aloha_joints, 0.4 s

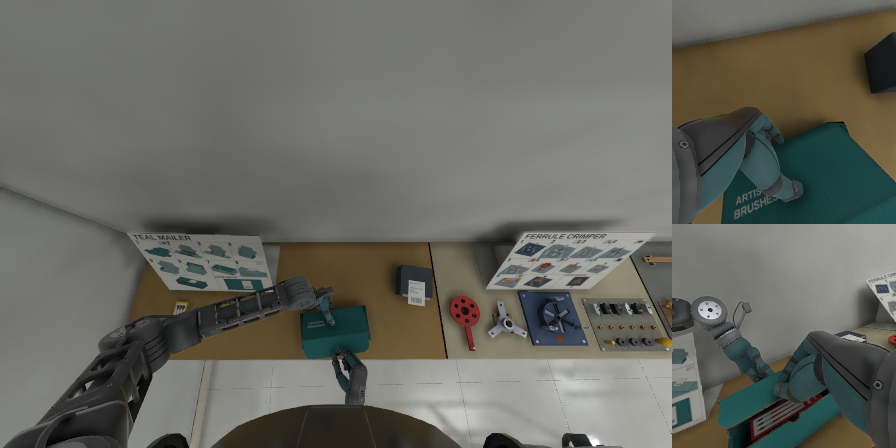R joints -27 26 -79 94 79 78 -11, 94 -3 913, 61 56 -56, 77 -59 25, 0, tips 16 38 125, 16 56 125, 6 43 75, -10 40 66. L joints 20 36 -78 104 42 -61 85, 211 17 853, -66 -41 -63, -67 -6 74, 44, tips 16 -6 124, 15 -88 125, 6 -43 74, -10 -40 66. Torso joints 558. Base. Head 0 69. Camera 216 0 1696, 36 0 -93, 0 -100 0
[0.352, 0.622, -1.362, 1.814, 0.727, -1.068, 1.481, 0.46, 0.016, -0.006, 0.124, 0.015, -0.088, 0.125, 0.006, -0.043, 0.074, -0.010, -0.040, 0.066, -0.475, 0.462, -1.381, 1.634, 1.380, 1.365, -0.200, 0.00, 0.016, 0.038, 0.125, 0.016, 0.056, 0.125, 0.006, 0.043, 0.075, -0.010, 0.040, 0.066, 0.558, 0.000, 0.000, 0.000, -0.001, 1.199]

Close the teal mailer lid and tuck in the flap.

[0.332, 0.631, -1.361, 1.837, 0.683, -1.063, 1.521, 0.46, 0.018, -0.006, 0.124, 0.015, -0.088, 0.125, 0.006, -0.043, 0.074, -0.010, -0.040, 0.066, -0.451, 0.419, -1.375, 1.507, 1.371, 1.356, -0.118, 0.00, 0.015, 0.037, 0.125, 0.016, 0.056, 0.126, 0.006, 0.043, 0.075, -0.010, 0.040, 0.066, 0.558, 0.000, 0.000, 0.000, -0.001, 1.199]
